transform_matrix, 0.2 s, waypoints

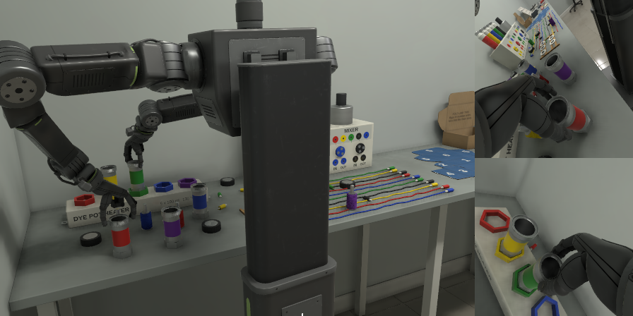R 493 235 170, 0 1 -100, 93 38 0, 45, tips 13 10 104, 20 67 106, 5 67 105, -9 36 47, -18 35 43. L 191 344 108, 0 0 -100, -21 98 0, 63, tips 13 -1 105, 20 -77 106, 5 -77 106, -8 -34 56, -18 -33 50. Base. Camera -825 452 528, 88 -40 -27, -43 -90 -4
right matrix: -0.377 0.926 -0.005 0.493 0.926 0.377 0.012 0.235 0.013 0.000 -1.000 0.170; gripper: 0.045; thumb: 0.013 0.010 0.104; index: 0.020 0.067 0.106; middle: 0.005 0.067 0.105; ring: -0.009 0.036 0.047; little: -0.018 0.035 0.043
left matrix: -0.978 -0.210 0.000 0.191 -0.210 0.978 0.001 0.344 0.000 0.001 -1.000 0.108; gripper: 0.063; thumb: 0.013 -0.001 0.105; index: 0.020 -0.077 0.106; middle: 0.005 -0.077 0.106; ring: -0.008 -0.034 0.056; little: -0.018 -0.033 0.050
base: 0.000 0.000 0.000

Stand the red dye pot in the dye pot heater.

right matrix: -0.376 0.926 -0.005 0.493 0.926 0.376 0.012 0.234 0.013 0.000 -1.000 0.166; gripper: 0.030; thumb: 0.014 0.030 0.101; index: 0.019 0.056 0.104; middle: 0.005 0.056 0.103
left matrix: -0.978 -0.210 0.001 0.191 -0.210 0.978 0.002 0.343 -0.002 0.002 -1.000 0.105; thumb: 0.012 -0.001 0.105
